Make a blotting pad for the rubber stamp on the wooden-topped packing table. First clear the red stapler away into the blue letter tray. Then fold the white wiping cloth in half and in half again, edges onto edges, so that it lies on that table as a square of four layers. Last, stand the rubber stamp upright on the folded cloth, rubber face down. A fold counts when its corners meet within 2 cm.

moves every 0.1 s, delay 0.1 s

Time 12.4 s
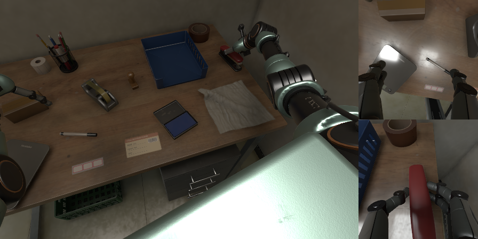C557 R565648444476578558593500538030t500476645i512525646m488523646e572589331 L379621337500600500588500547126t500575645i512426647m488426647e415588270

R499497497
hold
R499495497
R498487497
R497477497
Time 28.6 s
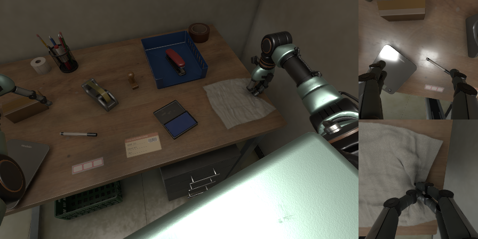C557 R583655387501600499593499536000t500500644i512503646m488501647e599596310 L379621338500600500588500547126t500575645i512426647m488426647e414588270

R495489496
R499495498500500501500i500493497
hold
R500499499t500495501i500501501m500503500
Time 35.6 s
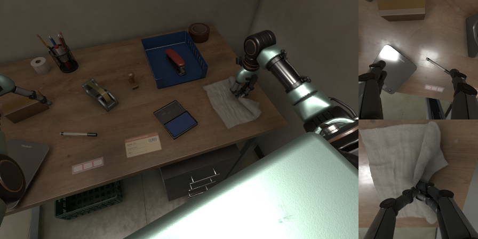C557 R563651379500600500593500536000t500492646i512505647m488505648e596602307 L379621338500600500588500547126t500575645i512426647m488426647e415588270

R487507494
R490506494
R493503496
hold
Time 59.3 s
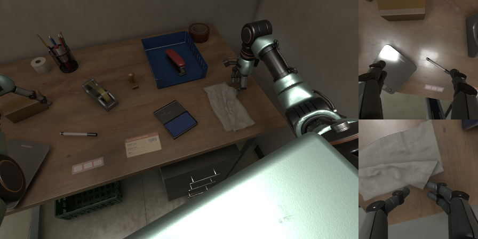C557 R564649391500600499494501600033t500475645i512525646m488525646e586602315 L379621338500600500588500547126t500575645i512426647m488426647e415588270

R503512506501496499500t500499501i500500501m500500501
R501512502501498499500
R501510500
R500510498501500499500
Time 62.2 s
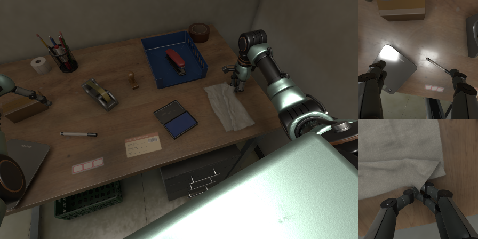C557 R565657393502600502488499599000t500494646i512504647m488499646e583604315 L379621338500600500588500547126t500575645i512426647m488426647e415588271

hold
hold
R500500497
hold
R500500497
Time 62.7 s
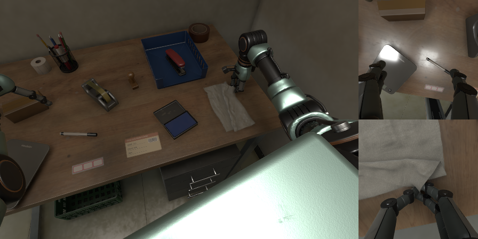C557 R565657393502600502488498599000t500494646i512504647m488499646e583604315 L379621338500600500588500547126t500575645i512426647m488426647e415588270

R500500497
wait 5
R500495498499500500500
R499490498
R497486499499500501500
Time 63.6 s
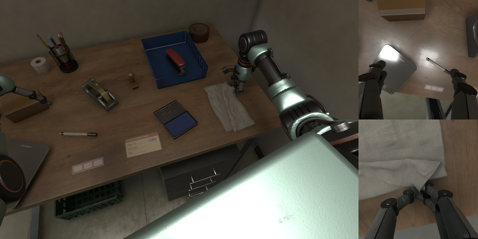C557 R565657393502600501488499599000t500494646i512504647m488499646e583604314 L379621338500600500588500547126t500575645i512426647m488426647e415588270

R496485500499501500500
R495484500499502498500
R493484500500502496500
R491484500501503494500
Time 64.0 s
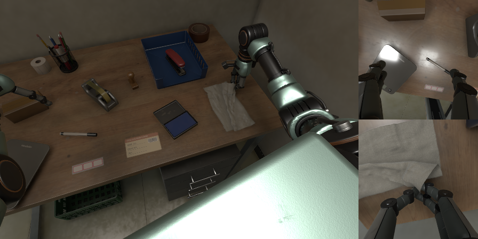C557 R563651393502600500490501599000t500494646i512504647m488499646e582603316 L379621337500600500588500547126t500575645i512426647m488426647e414588270

R491484500501503493500
R492486500500503493500
R494488500500503494500
R497493499
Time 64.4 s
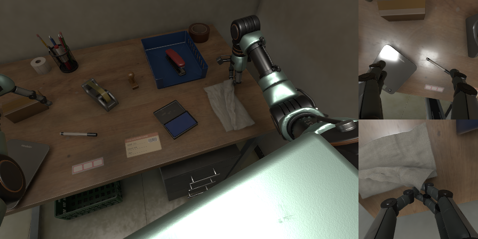C557 R560645394511599500494501600000t500494646i512504647m488499646e576603319 L379621338500600500588500547126t500575645i512426647m488426647e415588270

R499496499
hold
hold
R497499498502500497500
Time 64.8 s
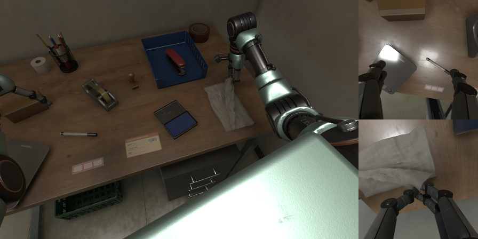C557 R559644394514599500495501600000t500494646i512504647m488499646e574603319 L379621337500600500588500547126t500575645i512426647m488426647e415588270

R493499498503500494500
R488499498505500489500
R486499498506500486500
R483500497507501484500
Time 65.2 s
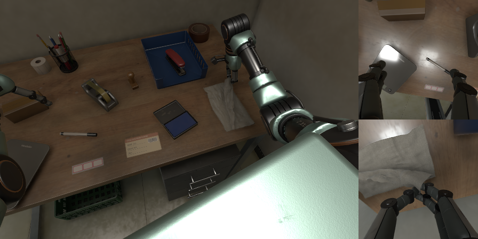C557 R557644394522597504495497600000t500494646i512504647m488499646e570606318 L379621337500600500588500547126t500575645i512426647m488426647e415588270

R482500498506501483500
R482502499502502483500
R482504499497503483500
R482506499494503483500
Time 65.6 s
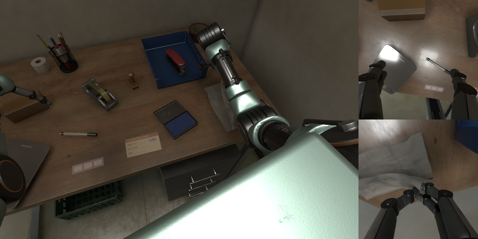C557 R551644394544589510495491600000t500494646i512504647m488499646e554611316 L379621338500600500588500547126t500575645i512426647m488426647e415588270

R483508499494503484500
R485509499496502487500
R488509499499501489500
R492508498500500492500
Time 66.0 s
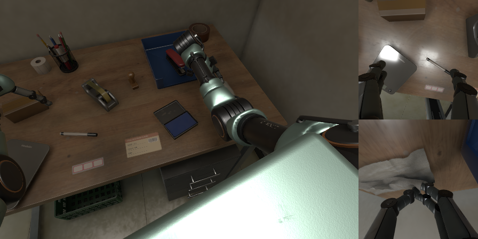C557 R544648393563577501499500600000t500495646i512504647m488499646e538606319 L379621337500600500588500547126t500575645i512426647m488426647e415588270

R494506498500500494500
R497504499
R499502499501500498500
hold
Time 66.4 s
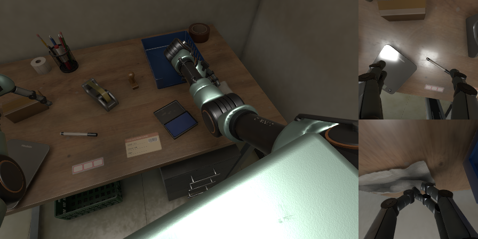C557 R541651394570571500499501600000t500495646i512504647m488499646e532603320 L379621337500600500588500547126t500575645i512426647m488426647e415588270

R500499498
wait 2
Rt500507496i500493496m500497498
Rt500497499i500503499m500508500
Rt500486500i500515499m500518501
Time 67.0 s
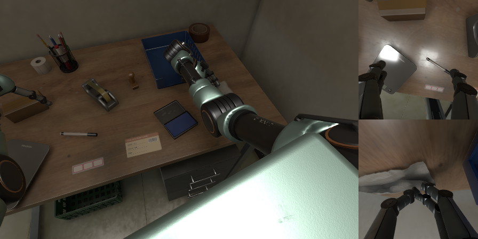C557 R541651394571570501499500600000t500495645i512504647m488499646e532603320 L379621337500600500588500547126t500575645i512426647m488426647e415588270

Rt500486500i500517499m500523501
Rt500484501i500516500
Rt500491500i500509500
hold
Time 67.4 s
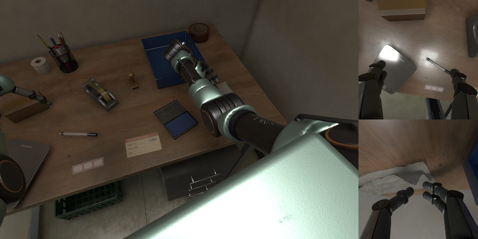C557 R541651394571570501499500600022t500480645i512519646m488519647e532603320 L379621337500600500588500547126t500575645i512426647m488426647e415588270

Rt500499500i500501500
hold
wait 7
R501496499500500501500
R501490499500500502500
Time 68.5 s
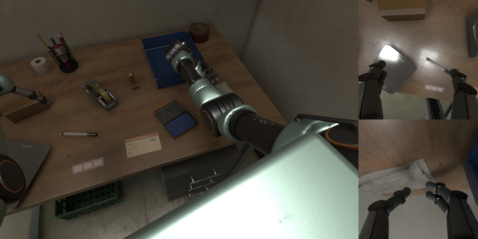C557 R541651394571570501499500600030t500476645i512523646m488523647e532603320 L379621337500600500588500547126t500575645i512426647m488426647e415588270

R501486500500500504500
R501484501499499507500
R503486501498498511500
R506490501498498516500
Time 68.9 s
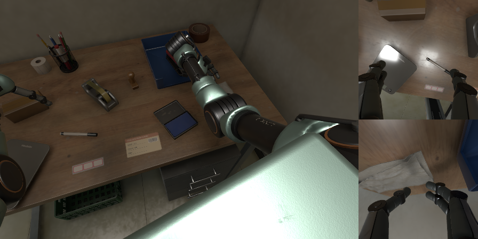C557 R541646394565576501498501600030t500476645i512523646m488523647e534603320 L379621337500600500588500547126t500575645i512426647m488426647e415588270

R508494500497497520500
R509495501497496522500
R509495501498495523500
R508494501498495524500
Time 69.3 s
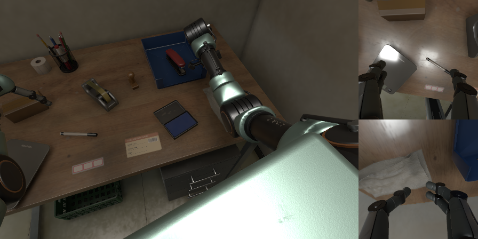C557 R543644395541591500492503600030t500476645i512523646m488523647e545605321 L379621337500600500588500547126t500575645i512426647m488426647e415588270

R507495501498495523500
R507496501499495522500
R506497500499496518500
R504497499499497512500
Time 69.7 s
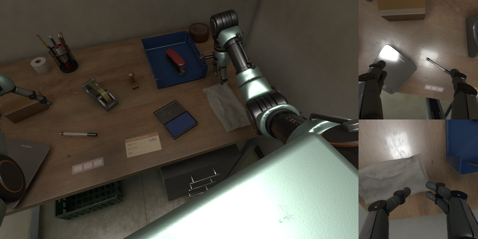C557 R546643396510599500484501599030t500476645i512523646m488523647e562604322 L379621337500600500588500547126t500575645i512426647m488426647e415588270

R501497499500498507500
R500498499500499504500
hold
hold
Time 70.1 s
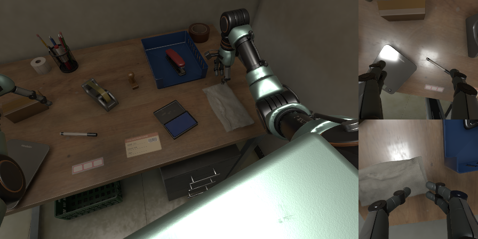C557 R546642396501600500481501598030t500476645i512523646m488523647e568603322 L379621337500600500588500547126t500575645i512426647m488426647e415588270

hold
R502499491
R504501482500499500500
R508503472500497500500
R510504464500496500500
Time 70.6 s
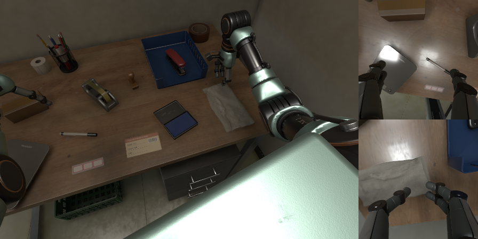C557 R547643393501600500481501598030t500476645i512523646m488523647e571604320 L379621337500600500588500547126t500575645i512426647m488426647e415588270

R511504458500496500500
R512505456500496500500
R512505456500496501500
R512505457500496501500
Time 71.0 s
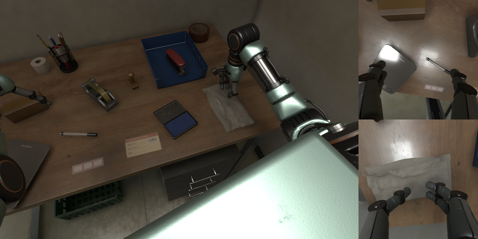C557 R551645377501600500475500597030t500476645i512523646m488523647e587607309 L379621337500600500588500547126t500575645i512426647m488426647e415588270

R512505458499496500500
R511504461499497500500
R507503471499498500500
R504501481500498500500
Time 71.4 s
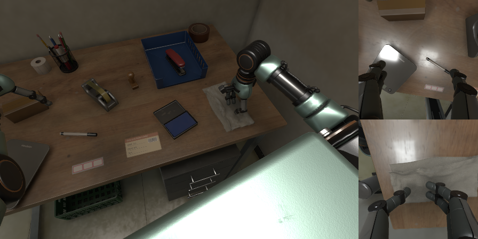C557 R556647360501600500470500595030t500476645i512523646m488523647e606598299 L379621338500600500588500547126t500575645i512426647m488426647e414588271

R502500490
R501499495
R501499497
hold
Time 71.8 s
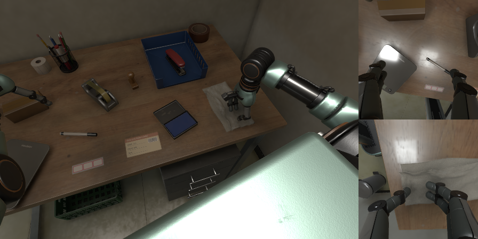C557 R557648355501600500468500595030t500476645i512523646m488523647e612592297 L379621338500600500588500547126t500575645i512426647m488426647e414588271

hold
hold
R503500492502499501500
R504502485504498502500
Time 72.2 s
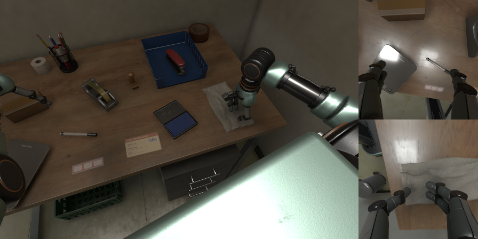C557 R557648355501600500468500595030t500476645i512523646m488523647e613591297 L379621338500600500588500547126t500575645i512426647m488426647e414588271

R505505481505498501500
R504507481505498501500
R502509486503498502500
R500511493501499502500
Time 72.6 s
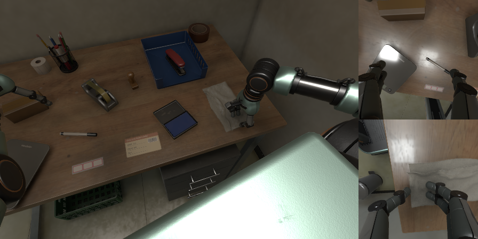C557 R559651349499600507466493594030t500476645i512523646m488523647e621572299 L379621338500600500588500547126t500575645i512426647m488426647e414588271

R500511498
R500509499
R501505498
R501502498
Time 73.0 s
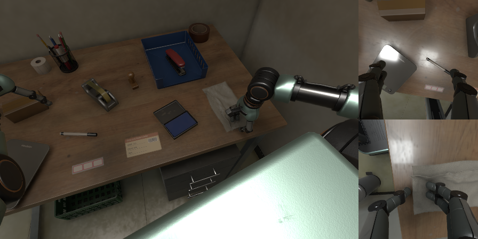C557 R559656347497600507465492593030t500476645i512523646m488523647e622576296 L379621338500600500588500547126t500575645i512426647m488426647e414588271

hold
hold
hold
hold
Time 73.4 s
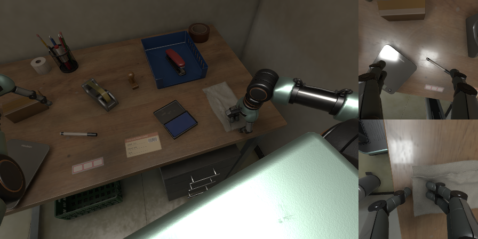C557 R559657347497600507465492593030t500476645i512523646m488523647e621578295 L379621338500600500588500547126t500575645i512426647m488426647e414588271

hold
hold
R501498498
hold
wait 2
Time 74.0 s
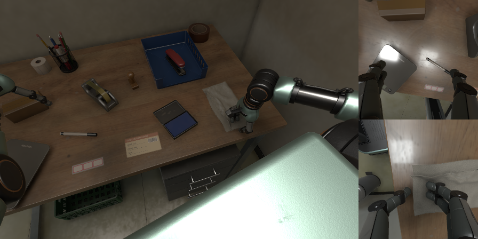C557 R559657347498600508465492593030t500476645i512523646m488523647e621577295 L379621338500600500588500547126t500575645i512426647m488426647e414588271

R500498499t500505500i500496500m500495500
R499498500
R499498501t500505500i500496500m500495500
R499499501t500505500i500496500m500495500
R500499501t500505500i500496500m500495500
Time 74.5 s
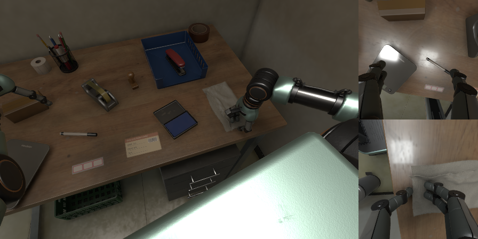C557 R559656348497600507465492593020t500481645i512519646m488518647e621579295 L379621338500600500588500547126t500575645i512426647m488426647e414588271

R499498501t500505500i500496500m500495500
R499498501t500505500i500496500m500494500
R499498501t500505500i500496500m500494500
R499498502t500505500i500496500m500494500
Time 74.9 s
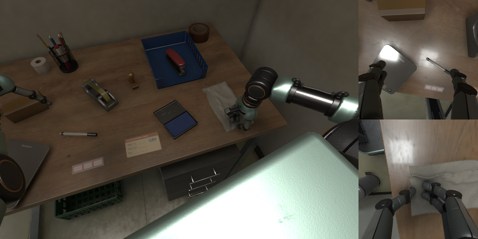C557 R558656349497600507465492593008t500488645i512515646m488512647e620582294 L379621338500600500588500547126t500575645i512426647m488426647e414588271

Rt500505500i500496500m500494500
R500498500t500505500i500496500m500494500
Rt500505500i500496500m500494499
Rt500505500i500496500m500494499
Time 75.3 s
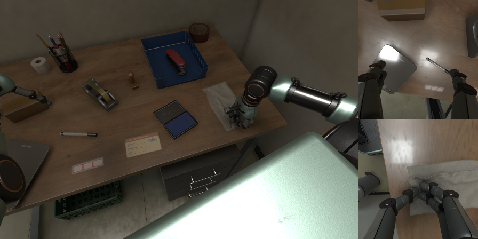C557 R558656350497600507465492593000t500494646i512510646m488505647e619584294 L379621338500600500588500547126t500575645i512426647m488426647e414588271

Rt500505500i500496501
Ri500495500
Ri500495500
Ri500494499
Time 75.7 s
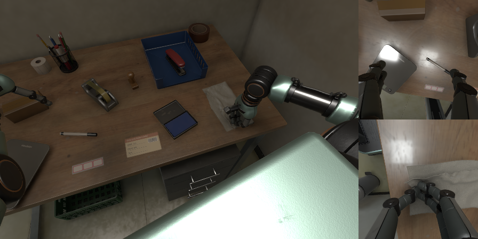C557 R558656350497600508465492593000t500496647i512506647m488503648e619584294 L379621338500600500588500547126t500575645i512426647m488426647e414588271

Rt500506497i500497498m500495498
Rt500510495i500495497m500492496
Rt500512494i500493496m500490495
R499495498i500493497m500491496
R497491497
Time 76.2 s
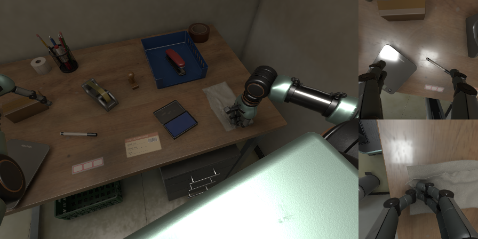C557 R558656350497600507465492593000t500498646i512504646m488502647e619584294 L379621338500600500588500547126t500575645i512426647m488426647e414588271

R497490497
R497490498m500491496
hold
hold
